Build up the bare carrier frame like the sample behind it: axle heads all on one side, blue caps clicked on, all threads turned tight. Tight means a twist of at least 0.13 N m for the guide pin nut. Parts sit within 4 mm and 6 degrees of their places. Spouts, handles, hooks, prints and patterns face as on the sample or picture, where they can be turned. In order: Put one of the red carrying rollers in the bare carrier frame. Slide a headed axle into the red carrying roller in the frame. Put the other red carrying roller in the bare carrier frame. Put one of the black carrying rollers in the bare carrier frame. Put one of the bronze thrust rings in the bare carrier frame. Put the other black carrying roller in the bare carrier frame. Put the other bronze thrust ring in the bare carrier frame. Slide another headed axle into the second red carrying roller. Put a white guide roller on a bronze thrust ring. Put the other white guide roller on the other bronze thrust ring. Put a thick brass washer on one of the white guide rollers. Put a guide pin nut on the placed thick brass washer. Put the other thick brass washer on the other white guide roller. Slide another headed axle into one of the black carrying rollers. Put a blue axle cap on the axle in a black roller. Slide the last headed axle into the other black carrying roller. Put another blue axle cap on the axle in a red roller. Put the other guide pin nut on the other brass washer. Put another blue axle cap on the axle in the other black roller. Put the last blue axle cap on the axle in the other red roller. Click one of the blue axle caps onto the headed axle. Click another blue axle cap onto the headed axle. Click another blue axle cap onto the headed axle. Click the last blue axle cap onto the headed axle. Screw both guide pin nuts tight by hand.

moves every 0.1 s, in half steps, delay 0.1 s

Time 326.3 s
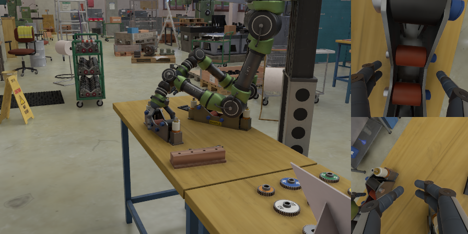C518 R496612709453588500544523587022t500480645i512519646m488519647e601614729 L484640651511597477410500456114t500566646i512435646m488435647e568610634

L515498472467500483500
L512500479474500488500
L511500486483500493500
L507500492489500496500
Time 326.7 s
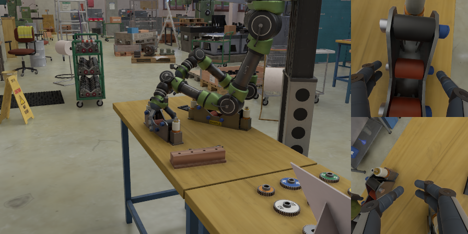C518 R496612709453588500544523587022t500480645i512519646m488519647e601614729 L486640646521589459410500455114t500566646i512435646m488435647e565609636

hold
hold
hold
hold
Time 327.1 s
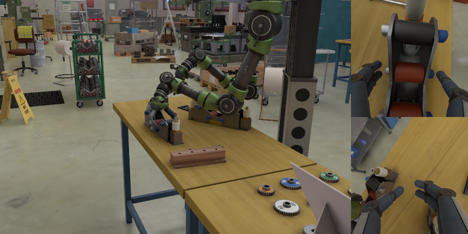C518 R496612709453588500544523587022t500480645i512519646m488519647e601614729 L487640645522586455410500456114t500566646i512435646m488435647e565609637

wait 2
L501500497t500495500i500506500m500505500
L501502497
L501502497502500499500m500505500
Lt500496500i500506500m500505500
Lt500496500i500506500m500505500
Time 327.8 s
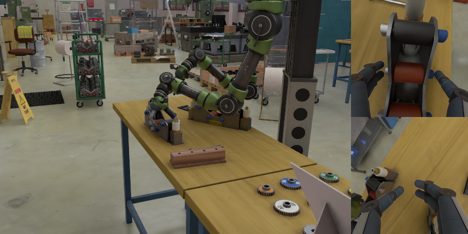C518 R496612709453588500544523587022t500480645i512519646m488519647e601614729 L487640644522586455410500455105t500562646i512440646m488439647e565609637

Lt500496500i500506500m500505500
Lt500496500i500506500m500505500
Lt500496500i500501500m500505500
Lt500496500m500505500
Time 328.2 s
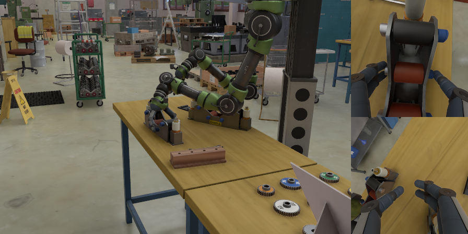C518 R496612709453588500544523587022t500480645i512519646m488519647e601614729 L487640644523587455410500455093t500556646i512446646m488446646e564609637

Li500504500m500503500
Lt500485501i500515501m500512501
Lt500470498i500526499m500523499
Lt500459493i500534497m500533497
Lt500459493
Lt500459492i500536495m500534496
hold
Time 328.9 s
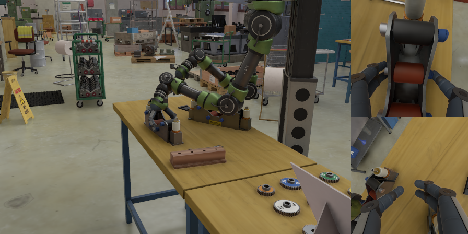C518 R496612709453588500544523587022t500480645i512519646m488519647e601614729 L487640644523587455410500455087t500552645i512448646m488449646e564609637

Lt500471497i500526499m500524499
Lt500492500i500508500m500507500
Lt500501500i500499500m500499500
Lt500502500i500498500m500498500
Lt500503500i500497500m500497500
Lt500504500i500496500m500496500
Lt500513500i500488500m500487500
Lt500511500i500491500m500490500
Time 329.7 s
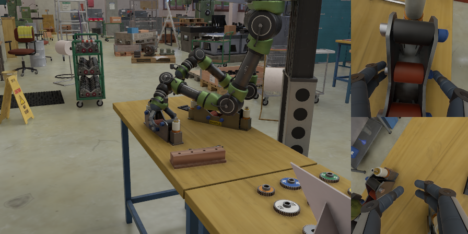C518 R496612709453588500544523587022t500480645i512519646m488519647e601614729 L487640644523587455410500455094t500555645i512445646m488445646e564609637

Lt500507500
Lm500499500
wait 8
L504494494504500503500
L507488488507500505500
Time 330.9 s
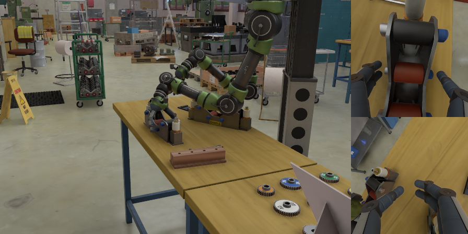C518 R496612709453588500544523587022t500480645i512519646m488519647e601614729 L487640644523587455410500455114t500566645i512435646m488435647e564609637

L514476473515500508500
L521466461524500513500
L527456451530500516500
L531454445533500517500
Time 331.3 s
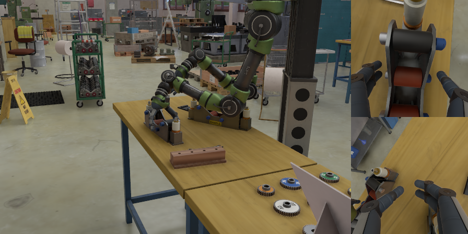C518 R496612709453588500544523587022t500480645i512519646m488519647e601614729 L488637641519590462410500456114t500566645i512435646m488435647e568610634

L528456448530500516500
L524462457527500514500
L518472469520500508500
L512480479512500505500
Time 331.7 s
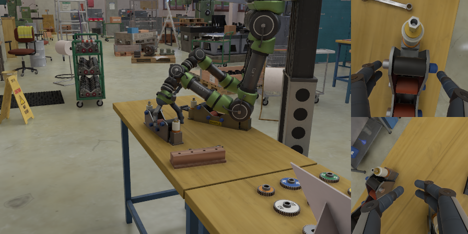C518 R496612708453588500544523587022t500480645i512519646m488519647e601614729 L492631633510597479410500456114t500566645i512435646m488435647e576613627

L507488488506500504500
hold
hold
L503500501
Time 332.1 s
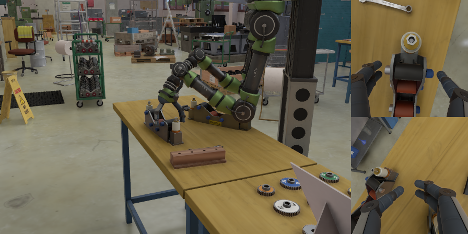C518 R496612708453589500544523587022t500480645i512519646m488519647e601614729 L494628631507598484410500456114t500566645i512435646m488435647e578613625

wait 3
L502500499t500495500i500505500m500504500
L504502500502500499500t500494500i500506500m500505500
Lt500494500m500505500
Lt500494500i500506500m500505500
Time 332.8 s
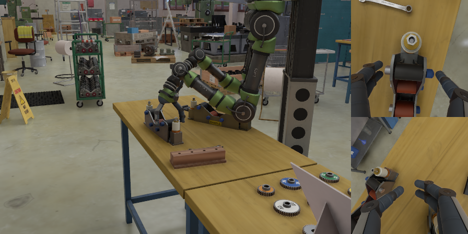C518 R496612708453588500544523587022t500480645i512519646m488519647e601614729 L494628631508598484410500456107t500562645i512439646m488438647e578613625

L502500499t500494500i500506500m500505500
Lt500494500i500506500m500505500
Lt500494500i500506500m500505500
Lt500500501i500501500m500505500
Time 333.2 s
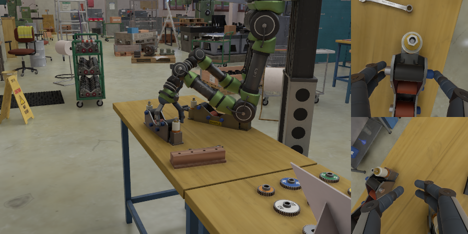C518 R496612708453588500544523587022t500480645i512519646m488519647e601614729 L494629631508599485410500456095t500556645i512445646m488444647e579613625

Lm500505500
Lt500494501i500504501m500503501
Lt500479500i500514501m500511501
Lt500465496i500525500m500522500
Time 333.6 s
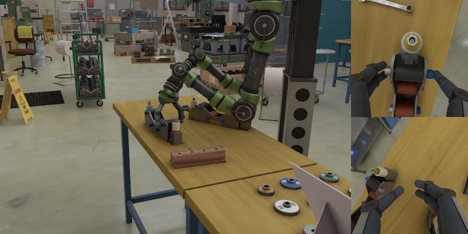C518 R496612708453588500544523587022t500480645i512519646m488519647e601614729 L494629631508599485410500456093t500556646i512446646m488447646e579613625

Lt500457491i500534497m500532497
Lt500458492i500535497m500533497
Lt500459492i500536496
Lt500460492m500533497
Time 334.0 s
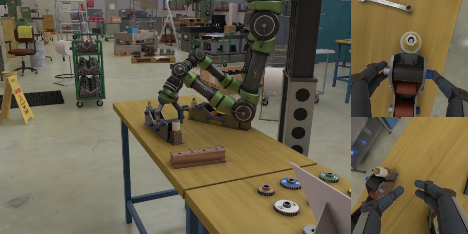C518 R496612708453589500544523587022t500480645i512519646m488519647e601614729 L494629631508599485410500456087t500551645i512447646m488448647e579613625

Lt500467495i500529498m500527498
Lt500487500i500511501m500510501
Lt500501500i500499500m500499500
Lt500502500i500498500m500498500
Lt500502500i500497500m500497500
Lt500502500i500496500m500496500
Lt500512500i500489500m500488500
Lt500515500i500491500m500490500
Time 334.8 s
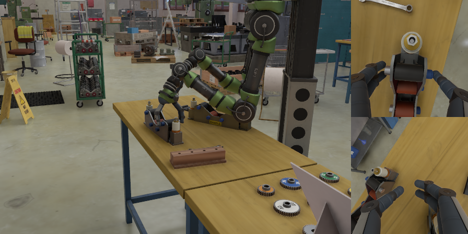C518 R496612708453588500544523587022t500480645i512519646m488519647e601614729 L494629631508599485410500456096t500555645i512443647m488444647e579613625

Lt500510500i500495500m500494500
Lt500503500i500499500
Lt500498501
hold
Lt500499500
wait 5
L501486502
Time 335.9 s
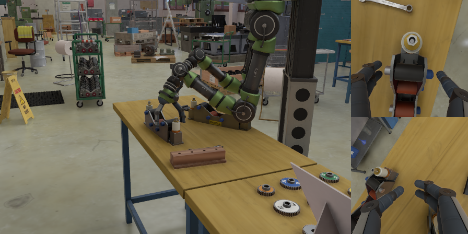C518 R496612708453588500544523587022t500480645i512519646m488519647e601614729 L494629631508599485410500456114t500566645i512435647m488435647e579613625

L502472504
L504458503500500504500
L509450500503500510500
L523450493504500518500
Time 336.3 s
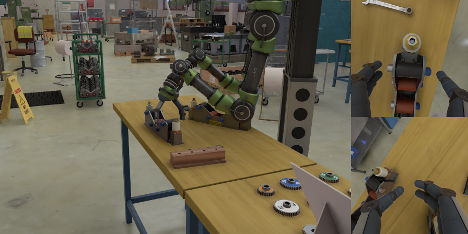C518 R496612708453588500544523587022t500480645i512519646m488519647e601614729 L494625631507599485410499456114t500566645i512435647m488435647e577613626

L538456486507498523500
L541468484506498522500
L533478486505498515500
L521488492
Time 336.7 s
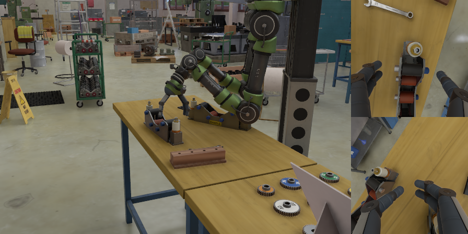C518 R496612708453588500544523587022t500480645i512519646m488519647e601614729 L499618629496599488411491455114t500566645i512435647m488435647e583614624

hold
hold
hold
L502498499
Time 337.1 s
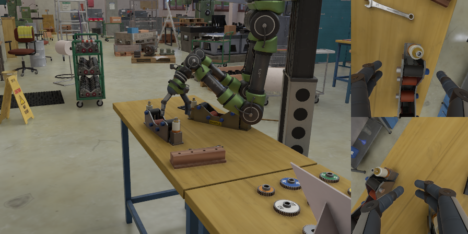C518 R496612708453589500544523587022t500480645i512519646m488519647e601614729 L500617629494599489412489454114t500566645i512435647m488435647e586614623

hold
R503496501 L502496499
R503488501e498488501 L503488501e502490499
R501476502e498476501 L503476501e502476499
R502460499e500460500 L503460501e502460499
R502448499e497450499 L502446499e500450500
